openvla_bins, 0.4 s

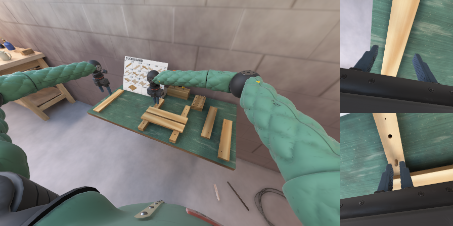R -103 -84 877, 0 70 72, 92 28 -27, 15. L -521 -174 928, 0 69 72, 92 28 -27, 74. Base. Head 11 45. Camera 641, 0 -70 -72

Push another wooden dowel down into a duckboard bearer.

128 127 128 128 128 128 0 128 128 128 128 128 128 170 128 128 128 128 128
